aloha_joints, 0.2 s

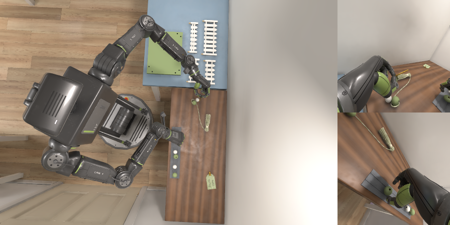R joints 58 2 -89 86 16 -84 56, 476 76 40, 15 -31 -94, 91 42 1, 25, tips 15 19 124, 15 74 125, 6 44 74, -10 40 66, -21 39 60. L joints -1 69 -22 90 -13 20 130, 490 361 112, 34 -77 -55, -94 -24 -24, 0, tips 18 -38 106, 19 -50 108, 7 -44 63, -10 -42 56, -22 -42 51. Torso joints 461. Base. Camera 415 82 1263, -5 10 -99, 89 46 0
[-0.026, 1.201, -0.376, 1.575, -0.227, 0.349, 2.268, 0.00, 0.018, -0.038, 0.106, 0.019, -0.050, 0.108, 0.007, -0.044, 0.063, -0.010, -0.042, 0.056, -0.022, -0.042, 0.051, 1.012, 0.037, -1.553, 1.502, 0.277, -1.471, 0.980, 0.26, 0.015, 0.019, 0.124, 0.015, 0.074, 0.125, 0.006, 0.044, 0.074, -0.010, 0.040, 0.066, -0.021, 0.039, 0.060, 0.461, 0.000, 0.000, 0.000]

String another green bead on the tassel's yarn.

[-0.026, 1.201, -0.376, 1.575, -0.227, 0.349, 2.268, 0.00, 0.020, -0.047, 0.101, 0.021, -0.043, 0.103, 0.007, -0.045, 0.063, -0.010, -0.042, 0.056, -0.021, -0.041, 0.052, 0.997, 0.034, -1.562, 1.485, 0.263, -1.455, 0.986, 0.20, 0.015, 0.024, 0.124, 0.015, 0.071, 0.125, 0.006, 0.044, 0.074, -0.010, 0.040, 0.066, -0.021, 0.039, 0.060, 0.461, 0.000, 0.000, 0.000]
